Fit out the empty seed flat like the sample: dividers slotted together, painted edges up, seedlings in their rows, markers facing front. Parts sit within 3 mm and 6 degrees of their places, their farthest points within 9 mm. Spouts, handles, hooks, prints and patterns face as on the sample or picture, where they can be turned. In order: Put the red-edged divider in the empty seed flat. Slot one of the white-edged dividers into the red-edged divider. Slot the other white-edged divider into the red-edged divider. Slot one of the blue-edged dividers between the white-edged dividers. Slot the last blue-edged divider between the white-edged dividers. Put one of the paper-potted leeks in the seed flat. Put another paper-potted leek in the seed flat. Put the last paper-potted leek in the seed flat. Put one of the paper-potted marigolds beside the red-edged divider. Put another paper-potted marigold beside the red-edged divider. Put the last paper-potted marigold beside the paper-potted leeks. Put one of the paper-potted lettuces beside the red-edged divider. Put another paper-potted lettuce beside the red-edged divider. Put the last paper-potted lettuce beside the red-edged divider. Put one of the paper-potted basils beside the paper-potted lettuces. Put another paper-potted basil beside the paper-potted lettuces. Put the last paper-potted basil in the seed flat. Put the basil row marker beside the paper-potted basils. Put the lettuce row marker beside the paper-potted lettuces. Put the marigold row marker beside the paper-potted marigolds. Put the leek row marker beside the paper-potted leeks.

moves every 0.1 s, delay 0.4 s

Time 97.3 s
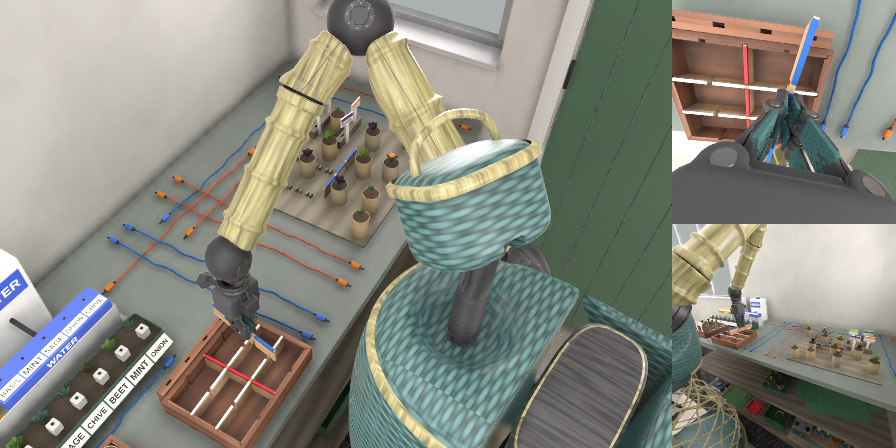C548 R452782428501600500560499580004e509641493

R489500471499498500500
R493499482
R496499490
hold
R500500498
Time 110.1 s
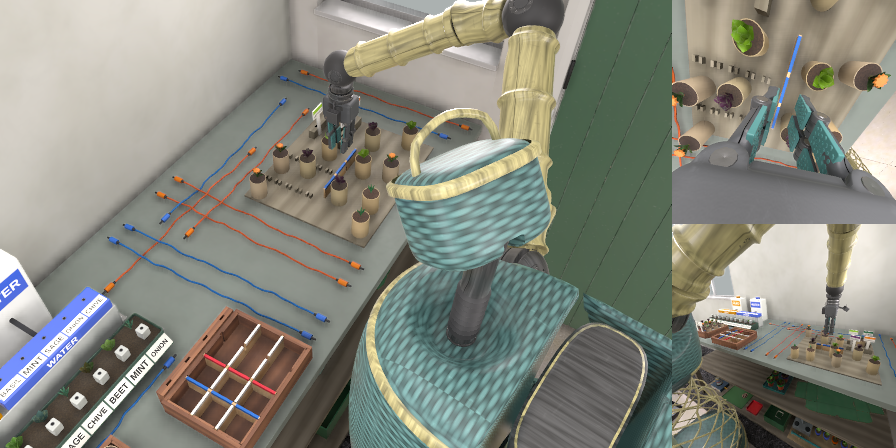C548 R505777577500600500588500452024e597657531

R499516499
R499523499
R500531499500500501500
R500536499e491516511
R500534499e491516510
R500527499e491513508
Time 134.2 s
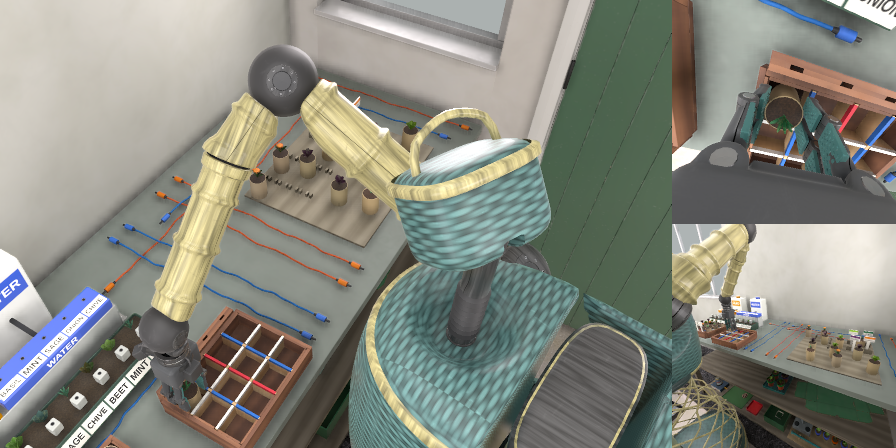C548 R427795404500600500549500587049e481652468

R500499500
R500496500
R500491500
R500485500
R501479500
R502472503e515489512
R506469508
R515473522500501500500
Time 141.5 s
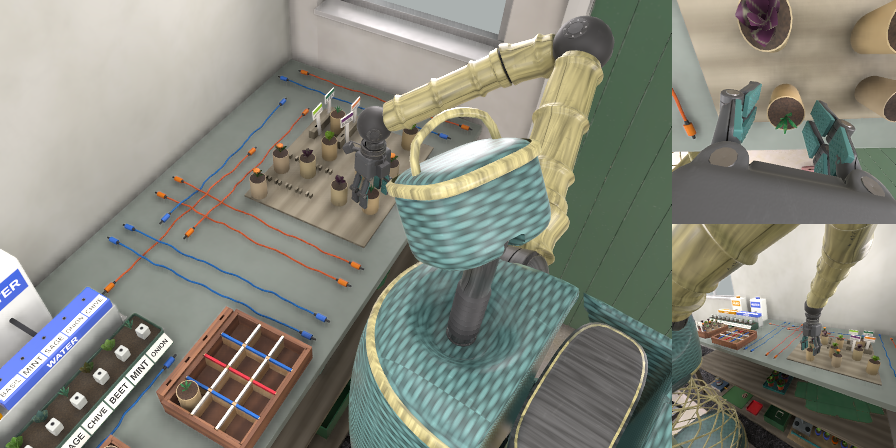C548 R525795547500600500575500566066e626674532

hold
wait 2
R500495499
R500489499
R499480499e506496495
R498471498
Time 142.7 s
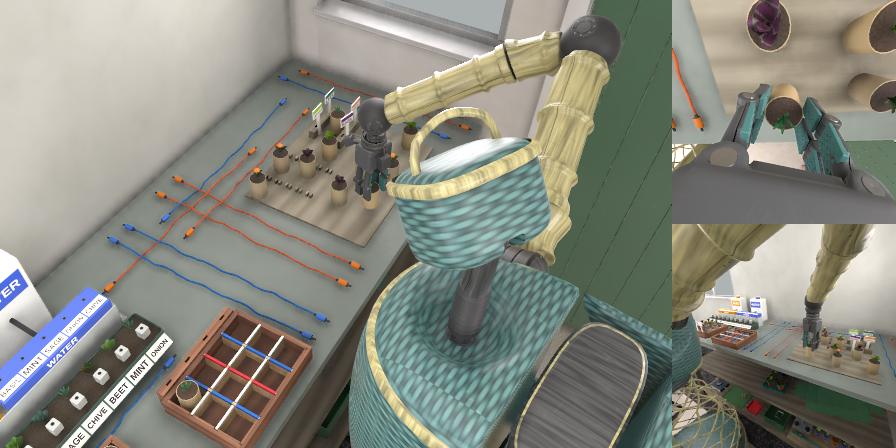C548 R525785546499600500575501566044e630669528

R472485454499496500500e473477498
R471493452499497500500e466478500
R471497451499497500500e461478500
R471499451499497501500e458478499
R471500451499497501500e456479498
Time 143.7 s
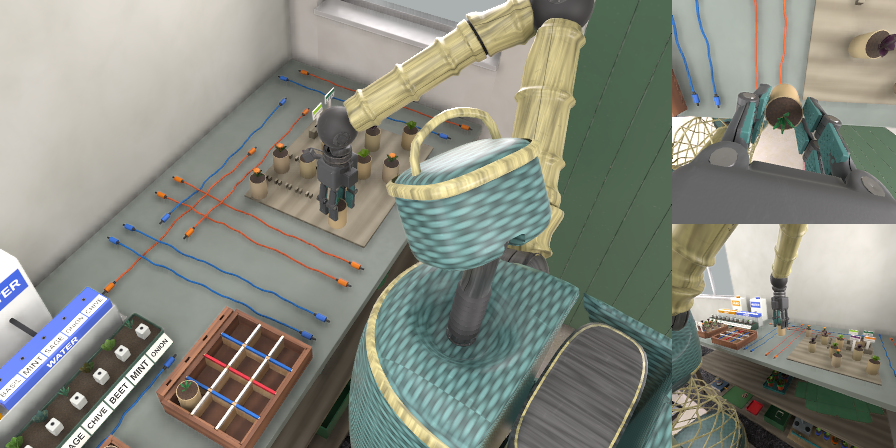C548 R500765502500600500567500574044e597643522

R471501451499496501500e447487485
R471501451499497501500e449489482
R471500451499497501500e448490480
R471500451499496500500e449492479
R470500451499496500500e450494477
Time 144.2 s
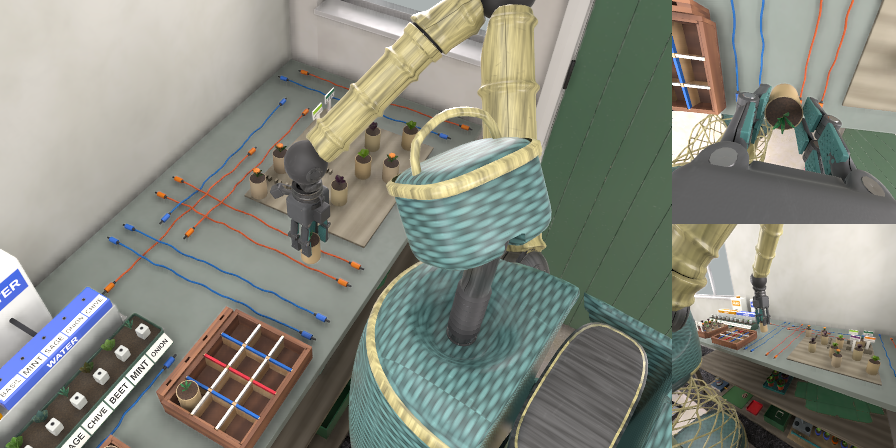C548 R487765478500600500563499578044e573634516

R470500451499497501500e452495475
R470500451499497501500e453496474
R471500451499497501500e455499473
R470500450499496501500
R470501451499496500500
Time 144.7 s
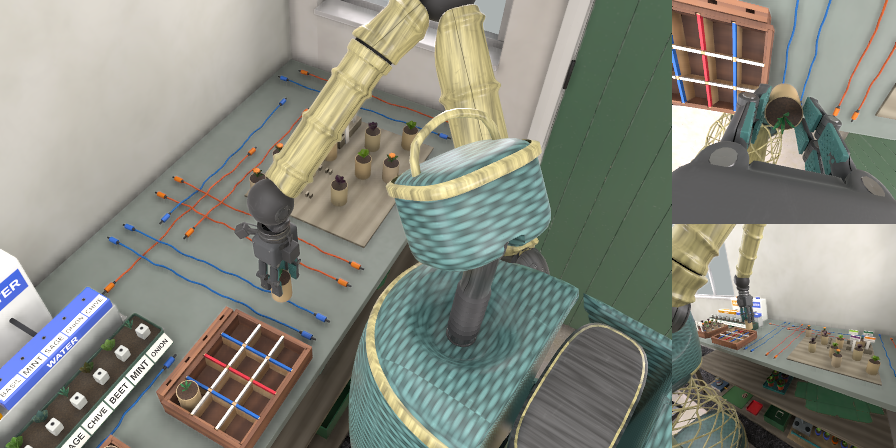C548 R470765449501600501557499582044e540628499

R471502451499497500500
R471504452499498501500
R471508452499498501500
R474515456
R477522462
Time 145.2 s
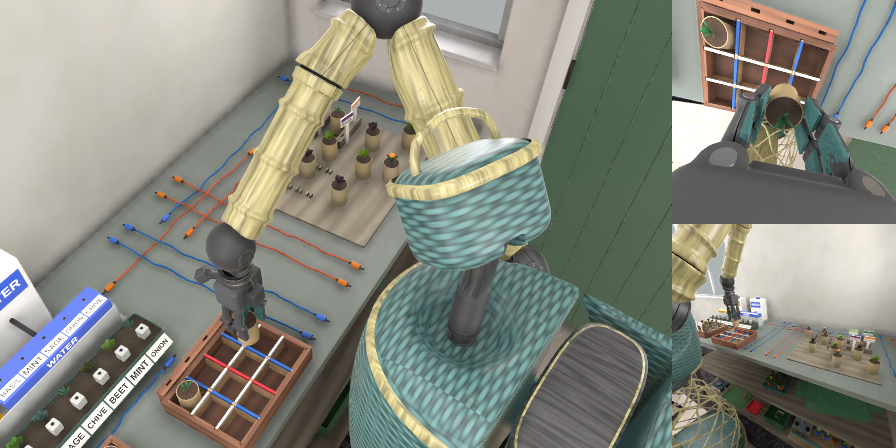C548 R455765421501600501551499586044e516627482

R484526474
R491526486
R497519495
R499511499
R499505500
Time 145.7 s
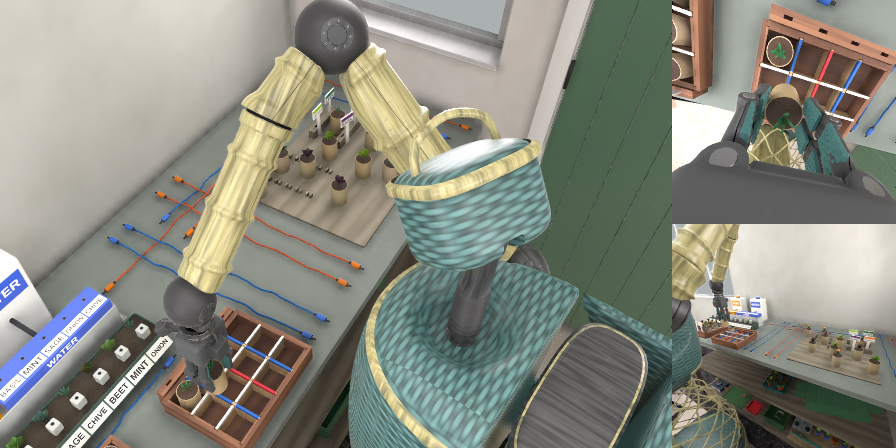C548 R442773398501600501549499587044e496633463

hold
R500501500
hold
hold
hold
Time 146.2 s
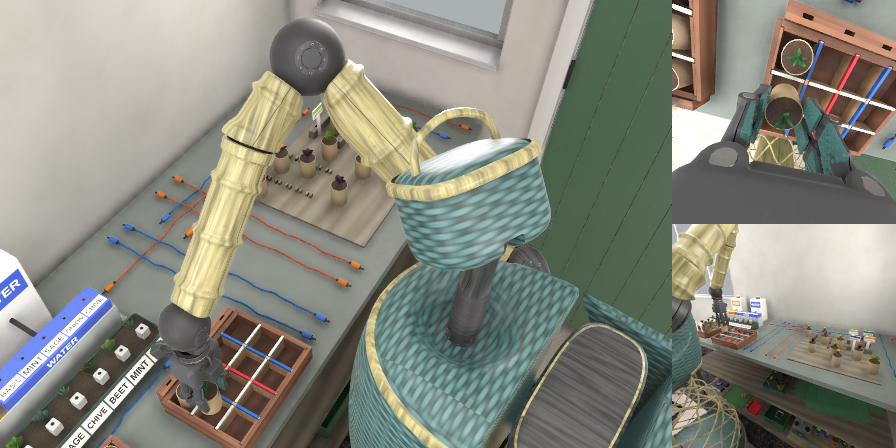C548 R440781396500600500549500587044e491636460

R500502500
R500506500
R501513499
R501518499e489509496
R501521500
R500521500
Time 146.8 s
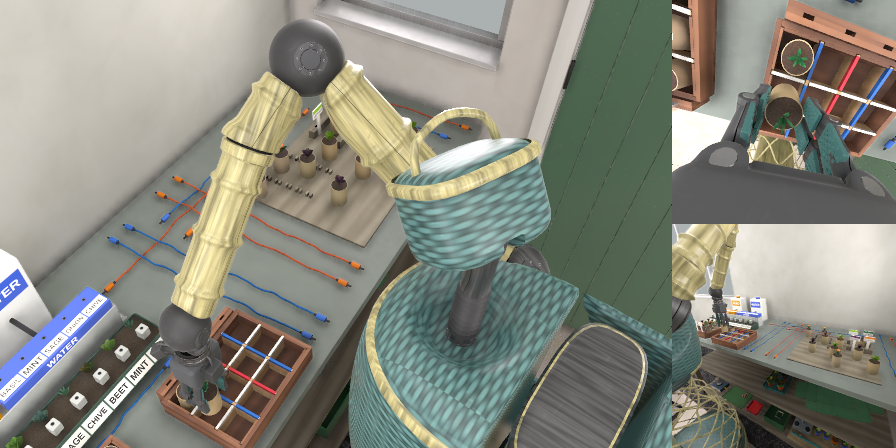C548 R440782396500600500549500587044e491636460

R500516500
R500511499
R500507500
R501505500
R500502500
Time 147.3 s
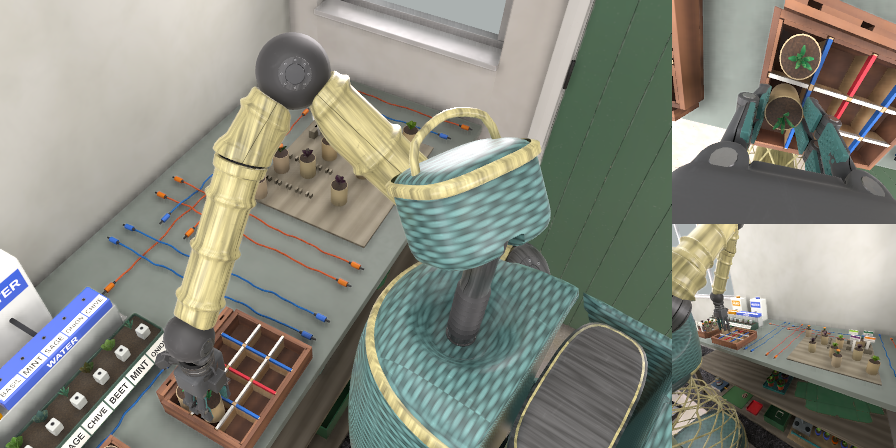C548 R440791396500600500550500587044e486640457

hold
hold
hold
R500500500500500500505
hold
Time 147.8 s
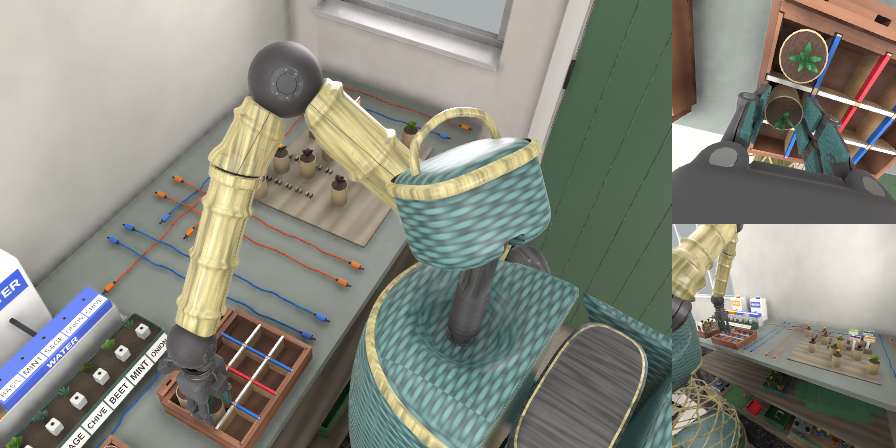C548 R440795396500600500549500587044e483642455

hold
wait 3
R500497499
R500494500
R501488500
R501482500
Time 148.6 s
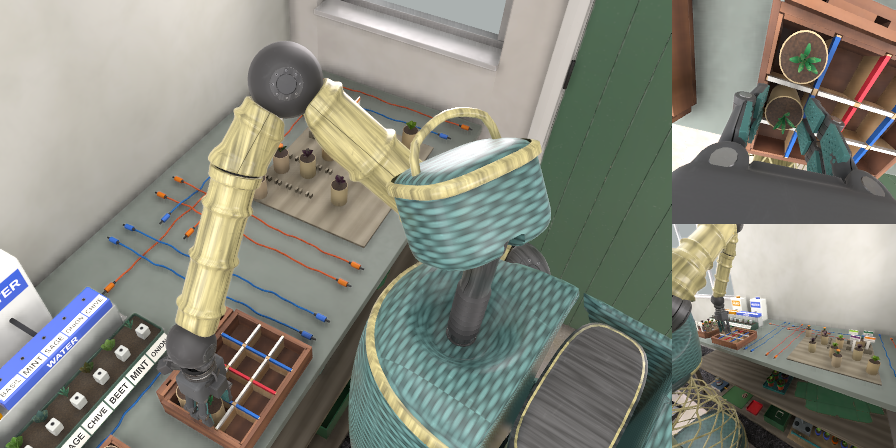C548 R440795396500600500549500587049e483642455

R500474502
R501466505
R505467516500502500500
R510473533500505500500
R513481546500509500500
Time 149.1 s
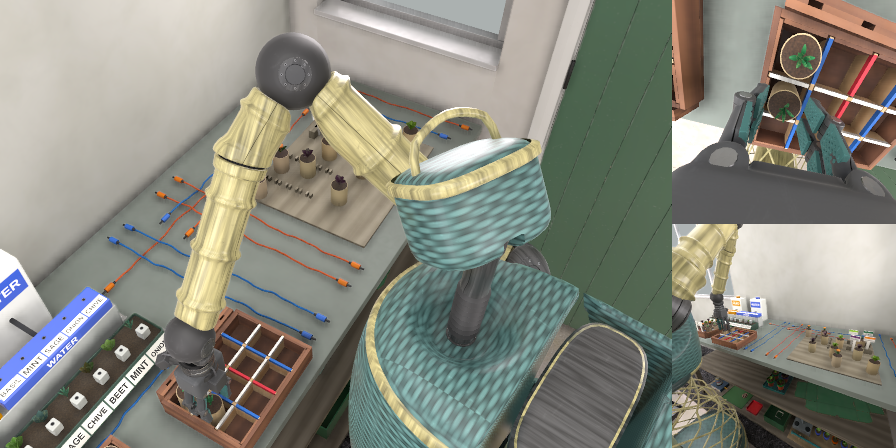C548 R440787396500600500549500587049e488638458

R514489551500512499500
R514495550500515499500
R513499547500518499500
R510500534501515500500e519495513
R504500515501507500500e508498505
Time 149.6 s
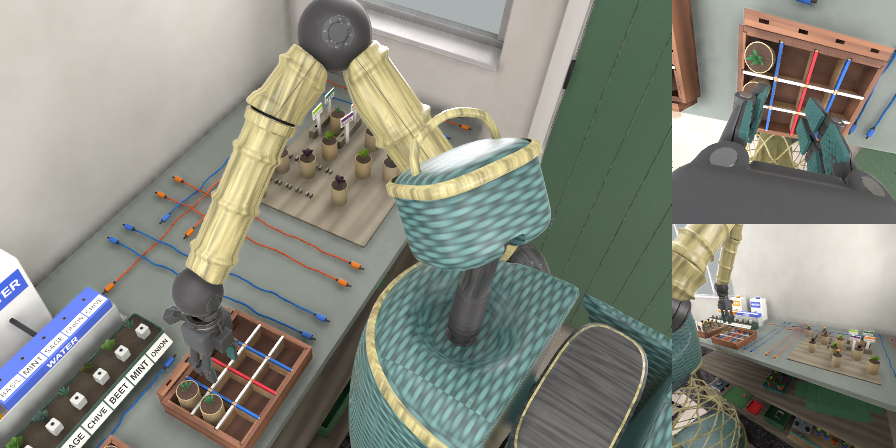C548 R445774415500600500560501580049e505630474

hold
hold
hold
R506500519500508500513
R511500537500516500500
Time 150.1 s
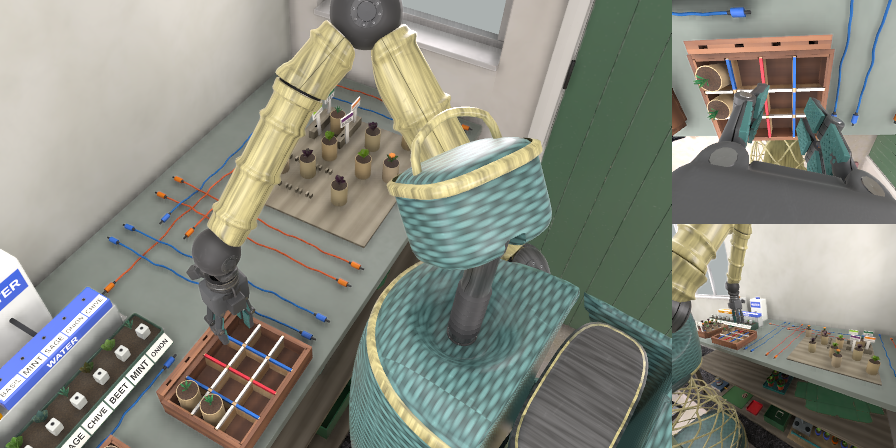C548 R449773430500600499574501567049e514628481

R513500544500518500500
R512500544500518500500
R511500543501519500500
R512500542501519499500
R512499542501518499500
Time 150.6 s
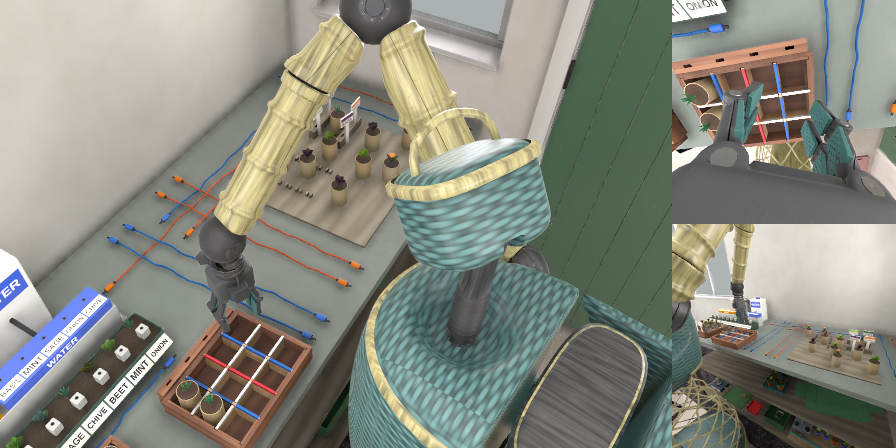C548 R453773442500600499586501552062e521627485

R512499543501518500500
R512500543501518500500
R512500542501518500500
R512500543501518500500
R512500543500518499500
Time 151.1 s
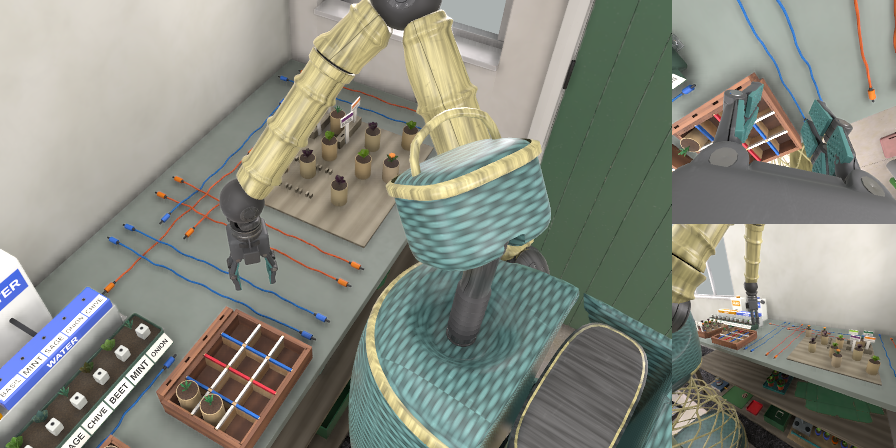C548 R459773467500600499598500518062e533625492

R512500543500519499500
R512500543501519500500e516502509
R512500542501518500500
R511499542501518500500
R511500542501518499500
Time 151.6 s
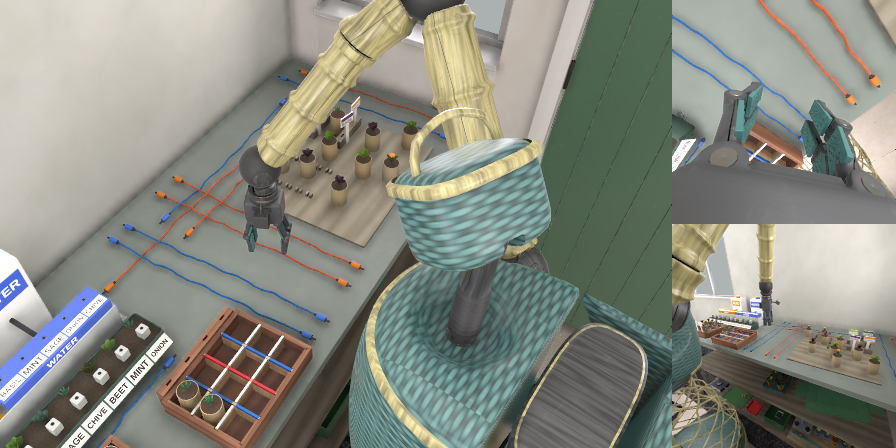C548 R465774491500600499598500483062e544625498

R512500543501518499500
R512500543501518500500
R512500543501518500500
R512500543501519499500
R512500542501519499500
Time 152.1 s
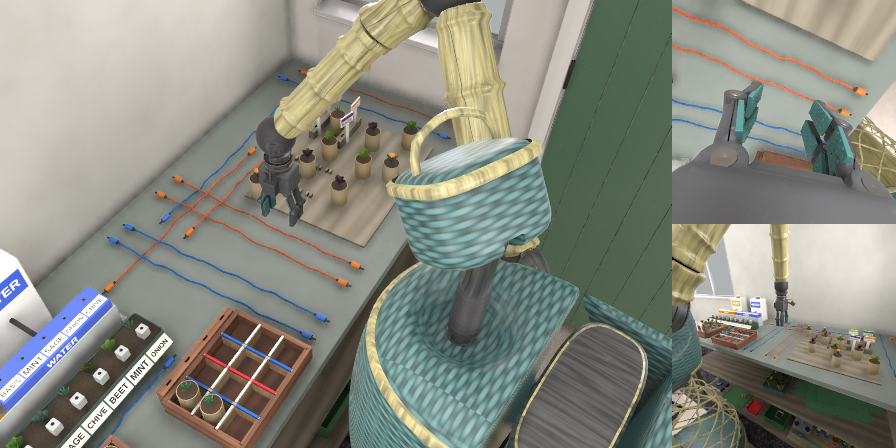C548 R471774515500600499586500450062e551627504

R511500542501518500500
R512500543500518500500
R512500543500518500500
R512500543501518500500
R511500542501518500500e502509509
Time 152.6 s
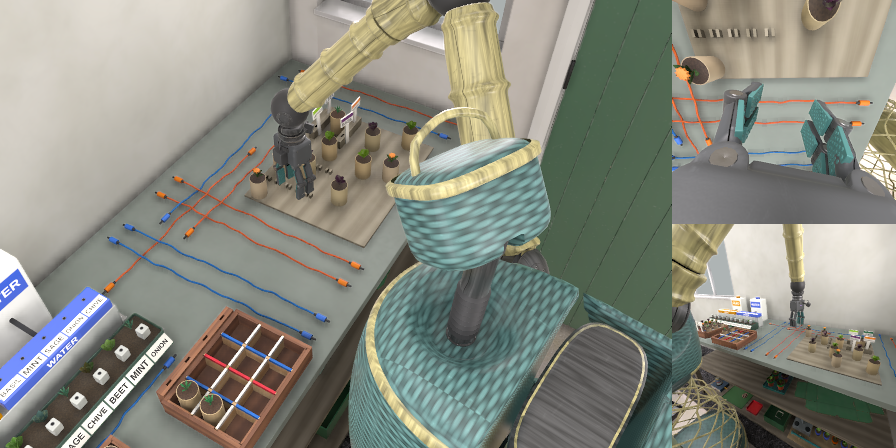C548 R478774539500600500563500423062e556630508

R512499542501519499500e502510510
R512500543501518499500e500510510
R512500543501518500500
R512500542501518500500
R512500542501518500500
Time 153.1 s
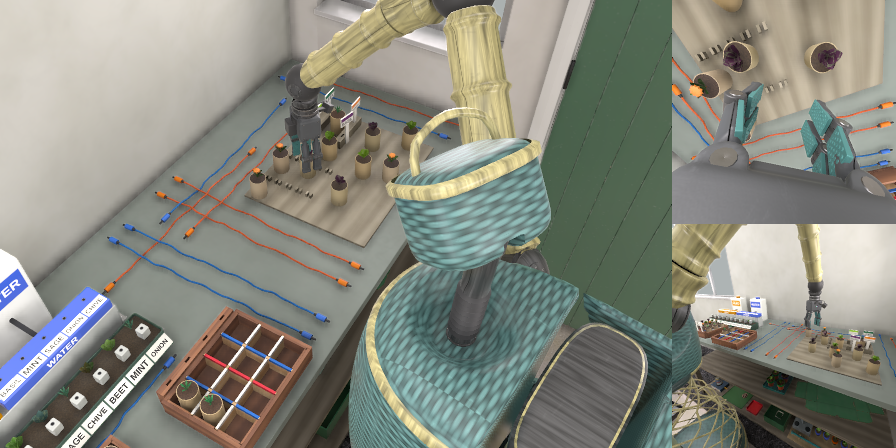C548 R484773563500600499532499405062e558636514

R511500542501518500500
R512500543501519500500
R512500543500519500500
R512500543500518499500
R513500545501517499500
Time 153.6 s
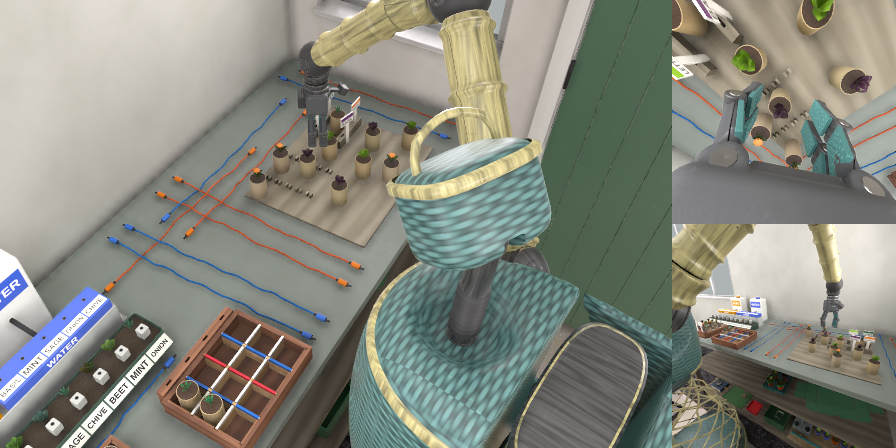C548 R490774587500600500498500400062e557642520

R513499548501517500500
R513500547501514500500
R513500544501509500500
R511500538501506500500
R508500529
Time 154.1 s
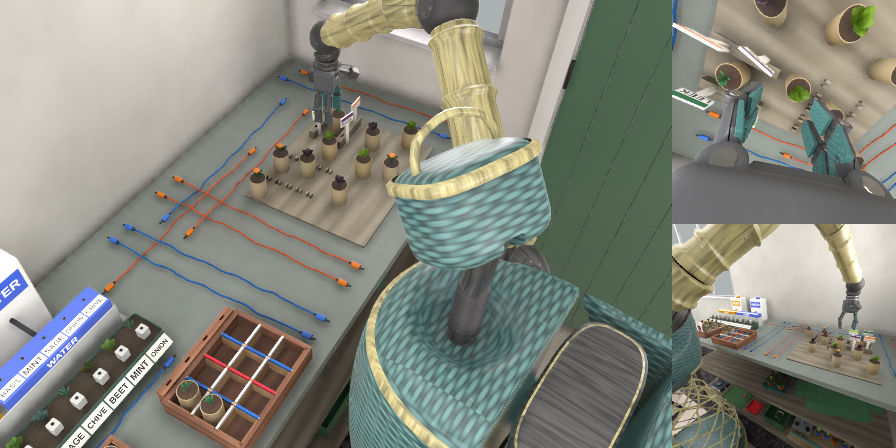C548 R497774613500600499464499407062e554654528

R505499518501501500500
R502499509
R500499504
hold
R500499500
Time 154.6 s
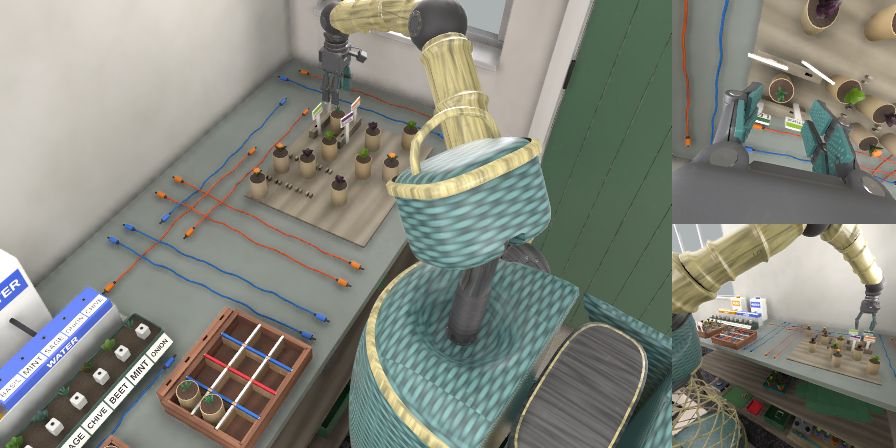C548 R502774632500600499454499411062e552666535

hold
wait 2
R500501498
R500505496
R501512494
R501519494501501499500
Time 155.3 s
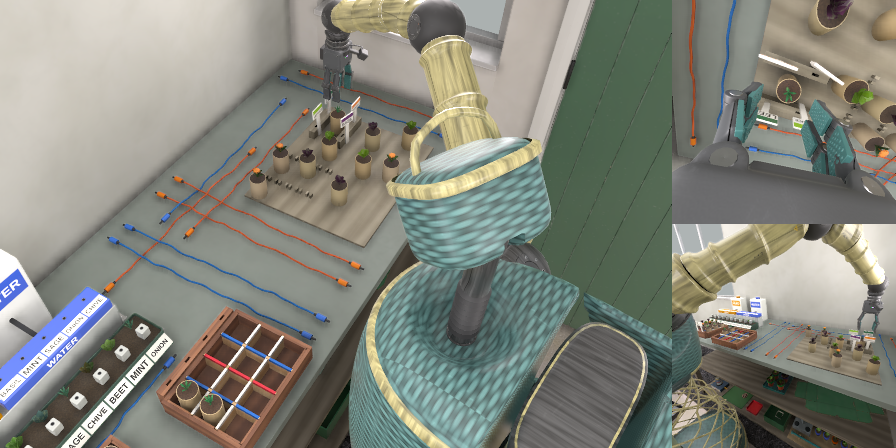C548 R502774633500600499454499411062e552667536

R501527496
R500531498
R500529499
R500522499
R500514499
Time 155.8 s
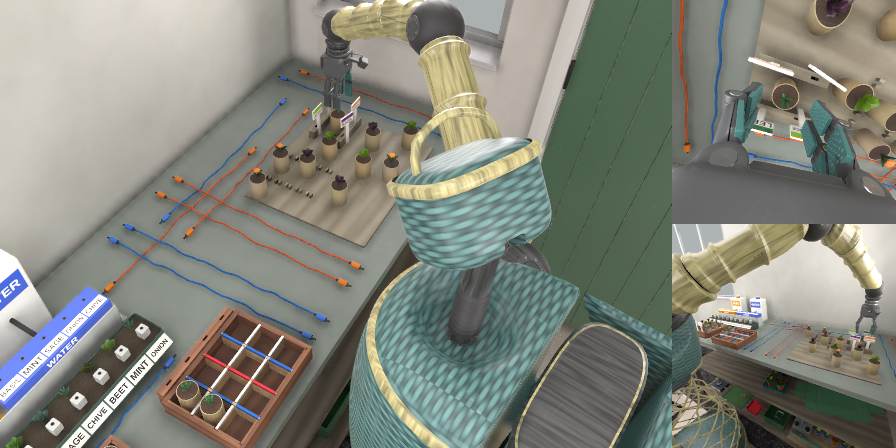C548 R502782631501600500453501412062e551669536

R500508499
R500503499
R500501499
hold
hold
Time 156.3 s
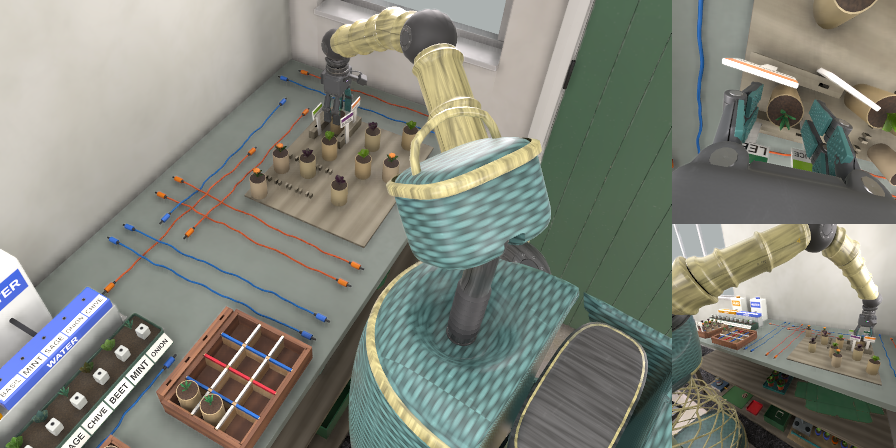C548 R502794631501600500453501412062e549676539

hold
R500499500500500500480
hold
hold
hold
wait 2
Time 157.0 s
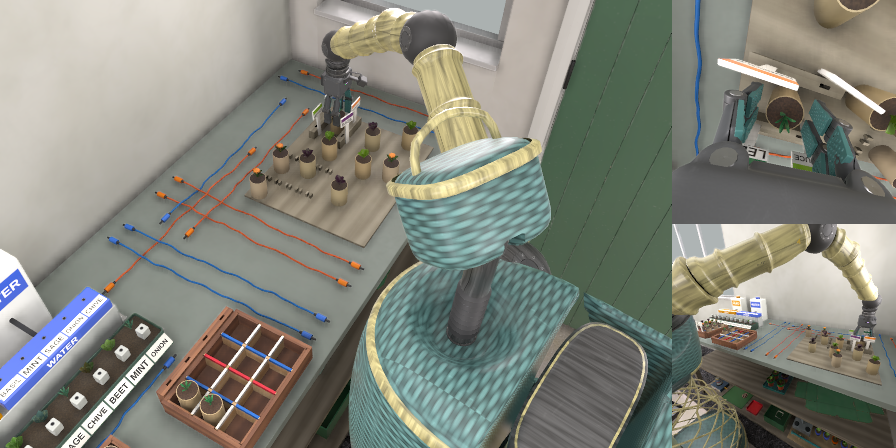C548 R503794631501600500453501412054e549676539

R500495499
R500489499
R499480499
R499472499
R500461499
R500453498e510477491
R498450492500499500500
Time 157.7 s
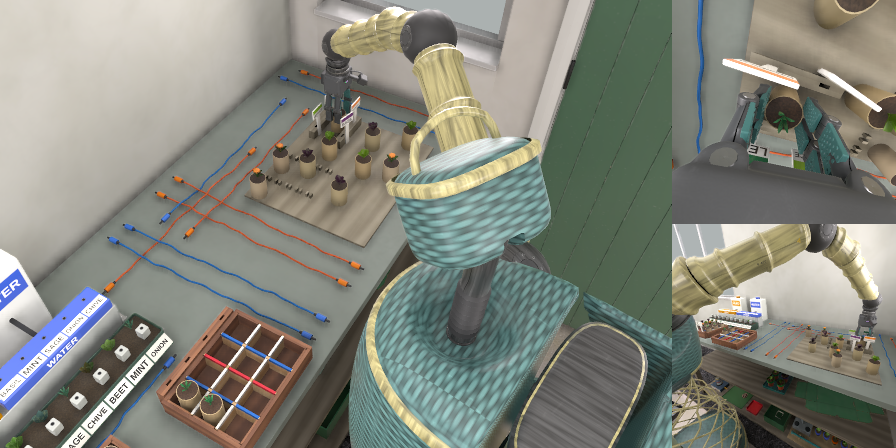C548 R503792631500600500453500412044e550673538

R496453484500498500500
R492464469500495500500
R490478454500492500500
R489489448500488499500
R488495449499484499500
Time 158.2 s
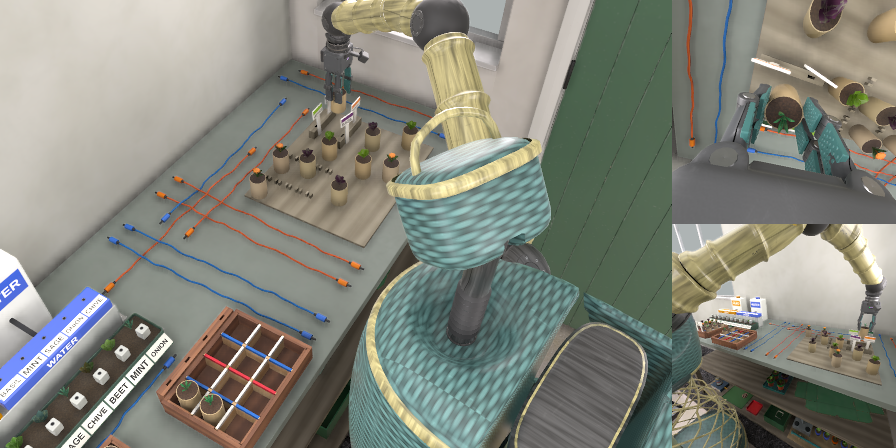C548 R503772630500600500454500411044e554663533

R489499452499482500500
R490500454499481500500
R490499455499481500500
R490499458499483500500
R494499474499490500500
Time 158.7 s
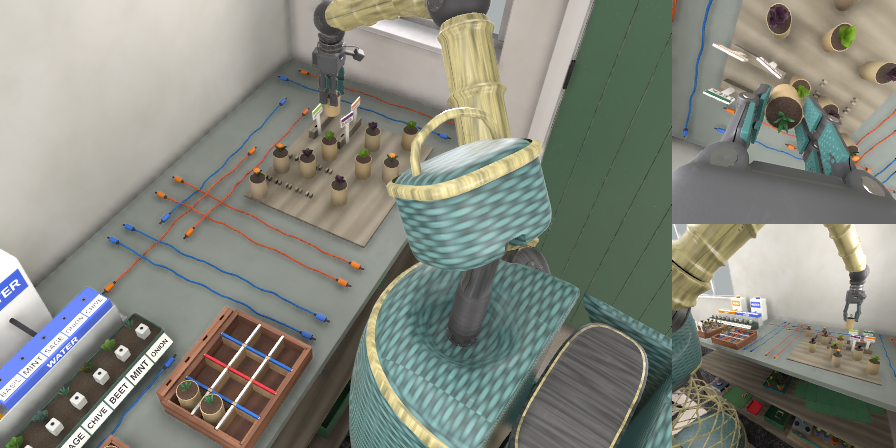C548 R497760604500600501475501403044e560641520

R498500491499496500500
hold
hold
hold
hold
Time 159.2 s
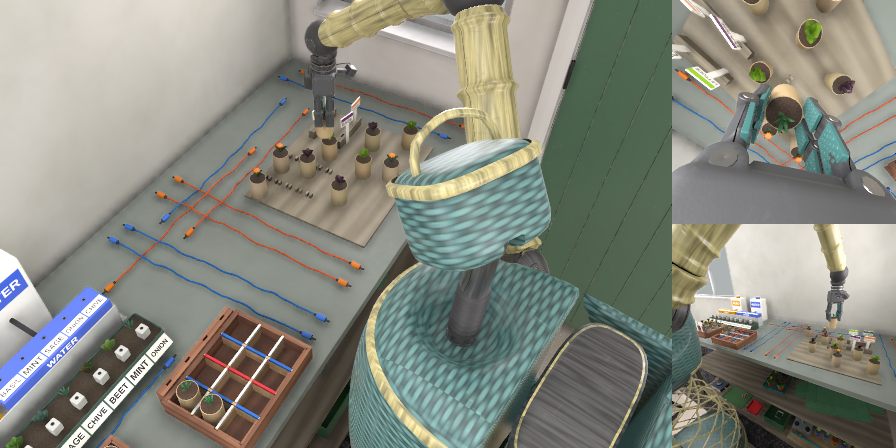C548 R494760585500600501502501400044e563635514

R500498499
hold
hold
hold
R495499480500492500500
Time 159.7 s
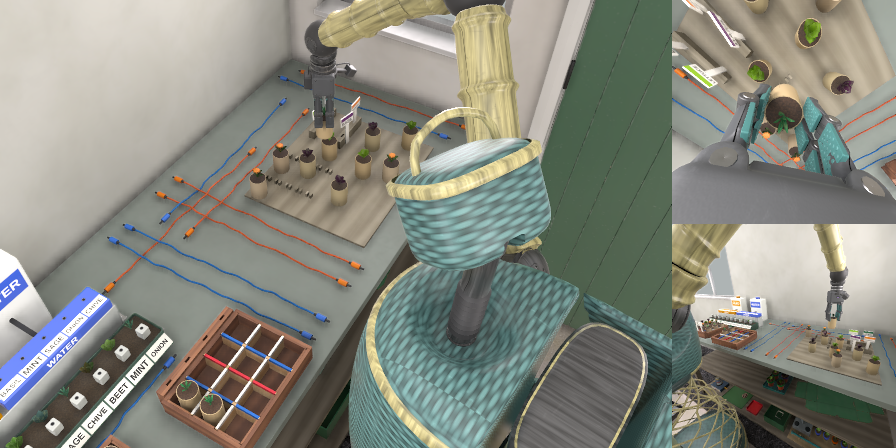C548 R494760585500600500502500400044e563635515

R491499462500484500500
R490498454500481500500e509488488
R490498454500481500500e509489490
R490499456500481500500e506489490
R491500457500482500500e505490490
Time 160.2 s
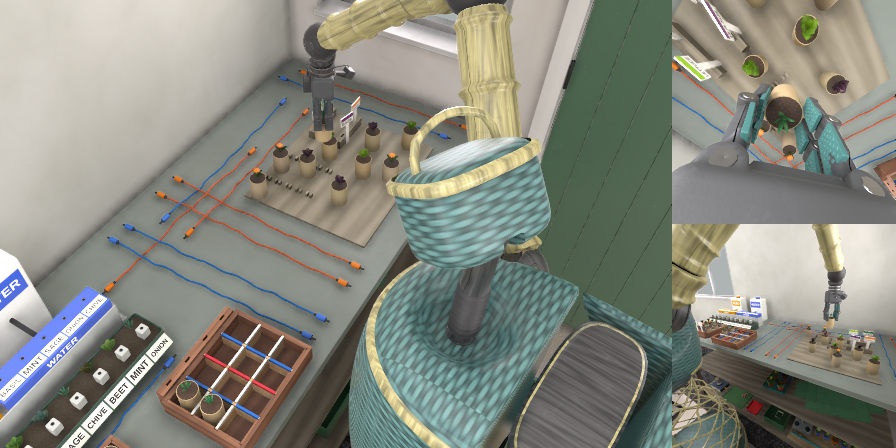C548 R492761577500600500514500401044e564632512

R490500455499482500500
R490499455499482500500
R491499456499481500500
R491499456499481500500
R490499456499482500500
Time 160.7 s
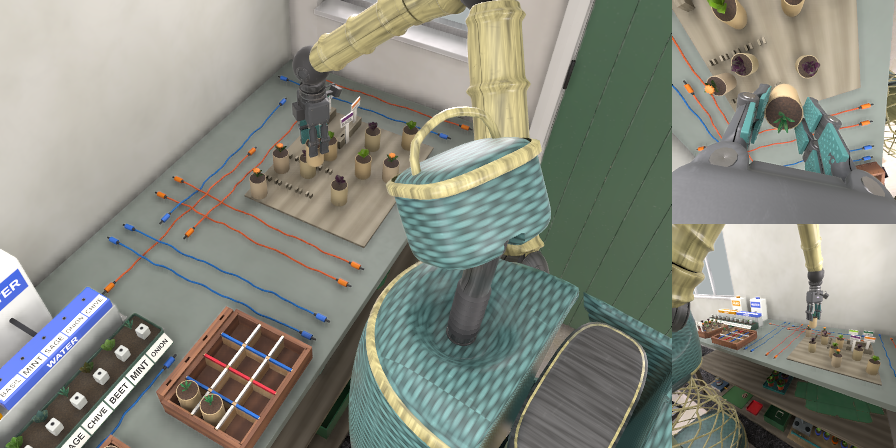C548 R487760552500600501547501412044e567626506

R490499456500482500500
R490499456500481500500
R490499455499482500500
R491500456499482500500
R491500456499482500500
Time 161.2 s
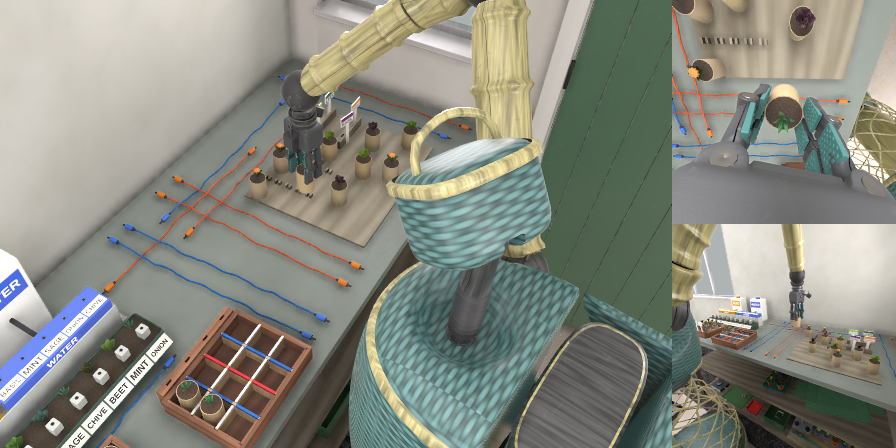C548 R482760528500600501576501434044e567622501

R490499456499481500500e495499498
R490499456499481500500e494500499
R491500457499482500500
R491500457499482500500
R490500456499482500500
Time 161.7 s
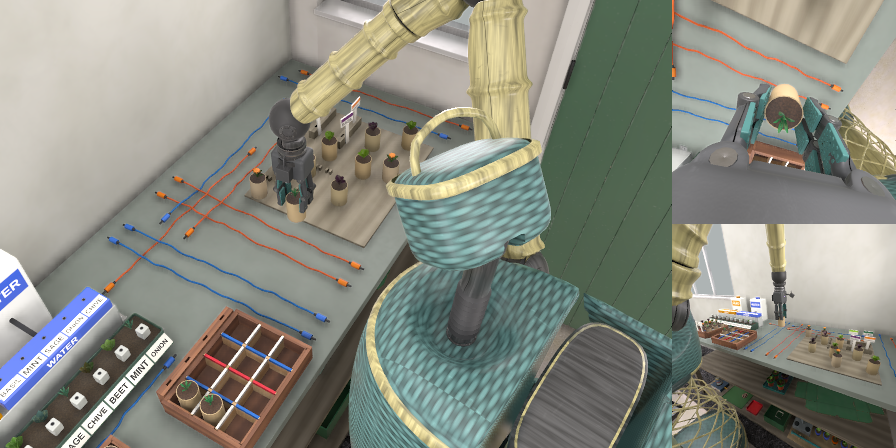C548 R477760503500600501594500465044e563619497

R490500456499482500500
R490499457499482500500
R490499456499482500500
R490500456499481501500
R490500456499481501500
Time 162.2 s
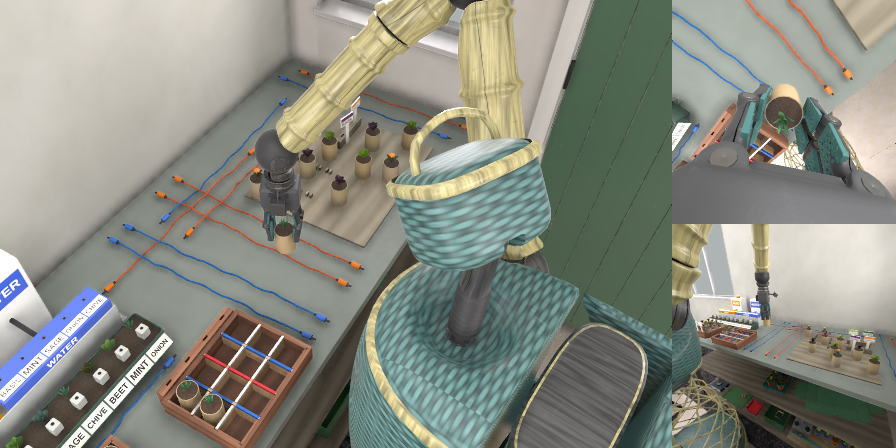C548 R473760479500600501600500500044e556618493

R490499456499482500500
R490499456499482500500
R489500456499482500500
R489500457499482500500
R490500457499482500500
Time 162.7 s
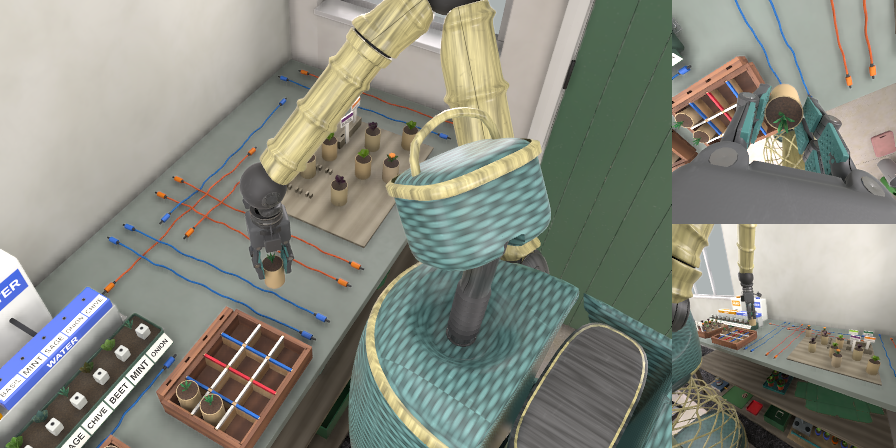C548 R468760455500600501594500535044e545617488

R490500456499482501500
R489499456499481501500
R489499455499481500500
R489501452499483500500e469508486
R488504449499485500500e466508479
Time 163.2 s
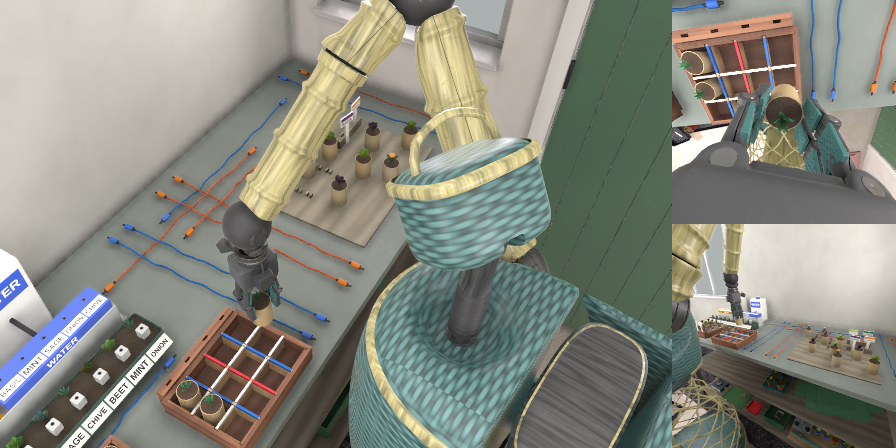C548 R463760430500600501576500565044e532618480

R488509448499489500500e463508472
R488515449499492500500
R490524457
R492532468500499500500
R495532481
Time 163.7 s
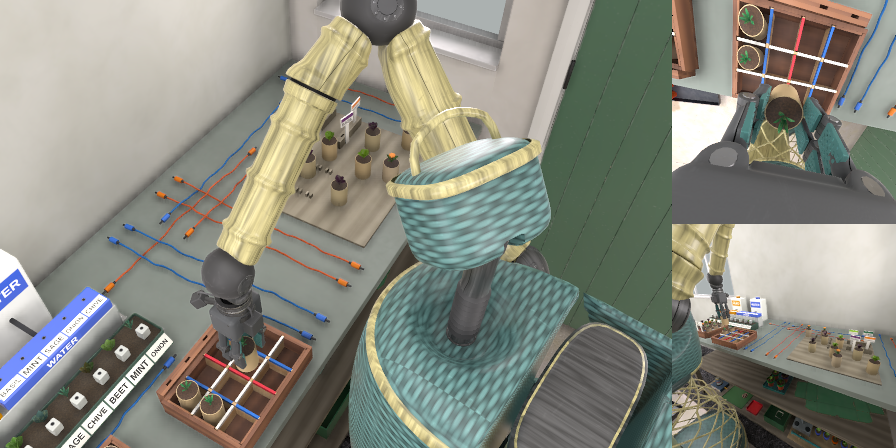C548 R458762403500600501552500585044e514621469

R498528491499500501500
R499519497
R500511500
R500505501
R500502500
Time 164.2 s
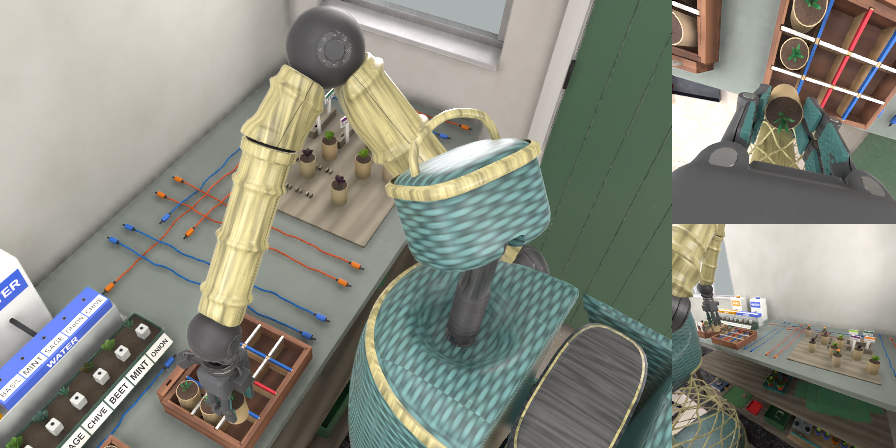C548 R455778388500600501549499587044e497627451

hold
hold
hold
hold
hold
R500501501
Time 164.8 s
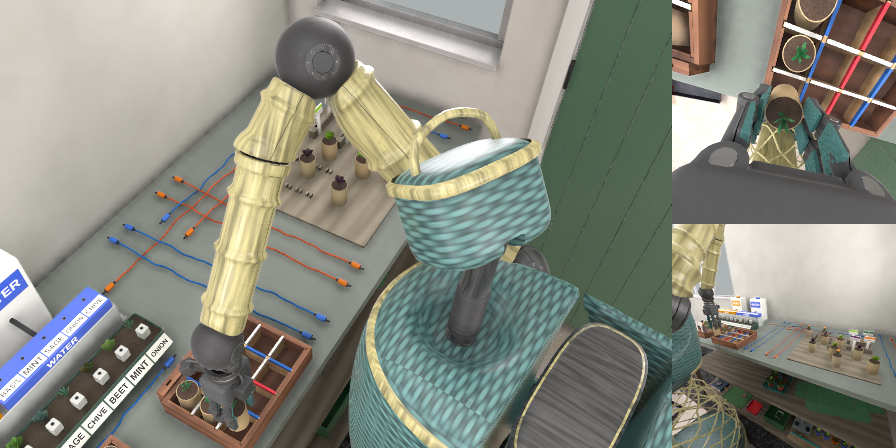C548 R455781388500600500549500587044e495628449

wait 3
R500502501
R499506501
R499513501
R499518501
R499521501
R500521500
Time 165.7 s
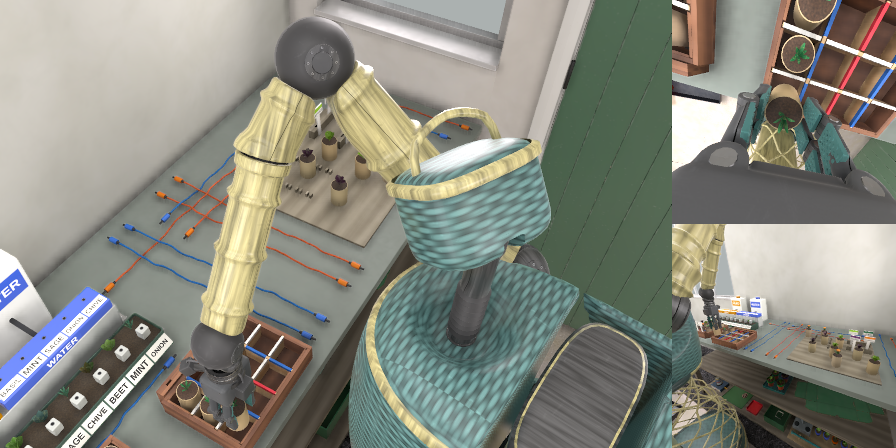C548 R455782388500600500549500587044e494629448

R500517500
R500511500
R501507499e495505499
R501505500e495506505
hold
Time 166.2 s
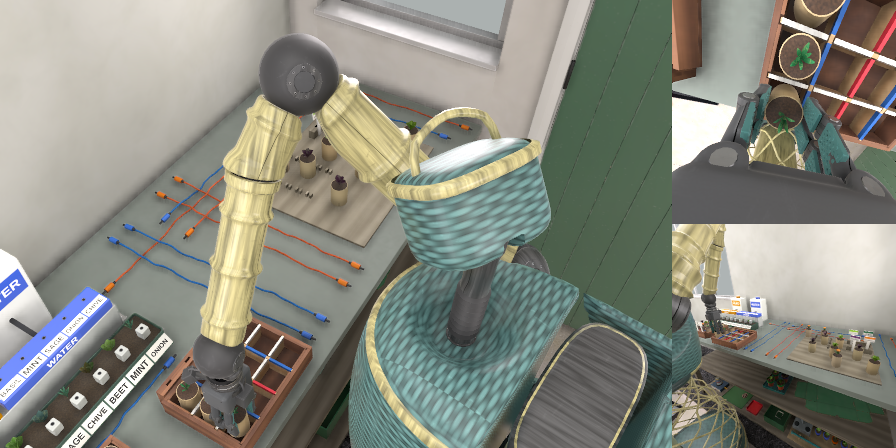C548 R454793389500600500549500587044e488633442

hold
R500501500
hold
R500500500
hold
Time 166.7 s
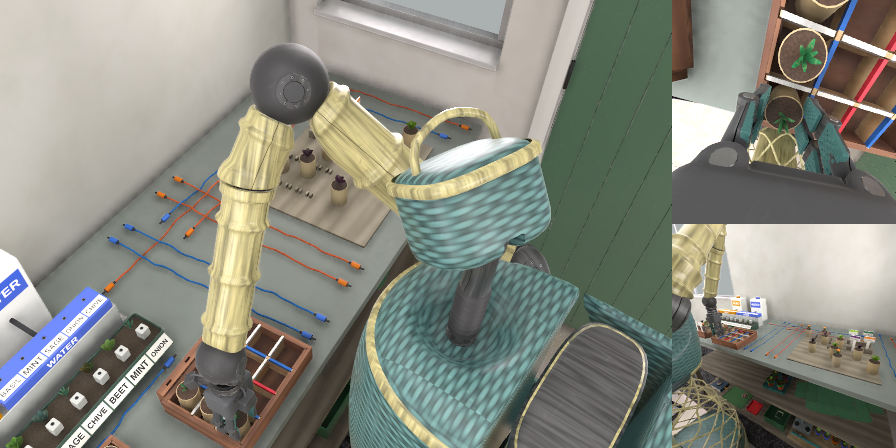C548 R454795389500600500549500587044e486635443

hold
hold
R500500500500500500505
hold
hold
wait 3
